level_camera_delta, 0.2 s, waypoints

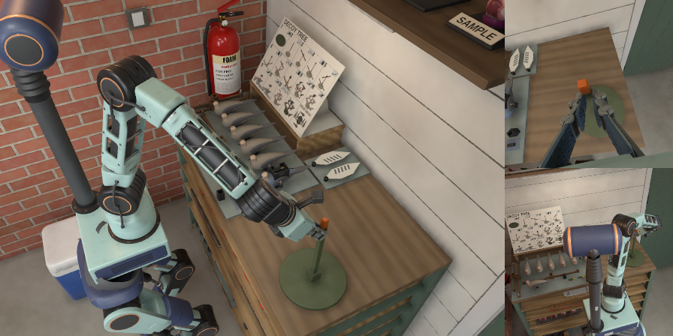R 164 836 591, 54 79 30, 49 0 -87, 13. Base. Camera 1092, 0 72 70, 100 0 0

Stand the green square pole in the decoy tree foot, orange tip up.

R501499500500500501517 B500500500
